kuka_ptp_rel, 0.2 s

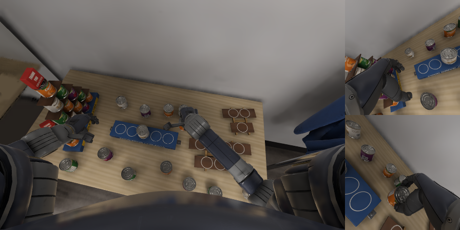R joints 84 12 -124 98 -14 -62 41, 407 -59 118, 0 0 -100, 100 9 0, 49, tips 15 14 125, 24 79 126, 6 79 125, -10 42 56, -22 42 51. L joints 102 82 -136 119 17 -30 61, 331 341 197, 0 0 -100, -100 -1 0, 68, tips 15 -5 124, 24 -88 125, 7 -89 125, -10 -40 66, -22 -39 59. Torso joints 691. Base. Head 0 63. Camera 95 2 812, 45 0 -89, 0 -100 0

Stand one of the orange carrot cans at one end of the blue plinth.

R: PTP_REL {A1 -3.56, A2 -3.90, A3 -0.83, A4 -1.18, A5 -8.62, A6 -6.32, A7 11.53}
R: GRIP(34.4)
L: PTP_REL {A1 0.01, A2 -0.10, A3 -0.07, A4 -0.13, A5 -0.09, A6 0.08, A7 0.00}
L: GRIP(68.6)
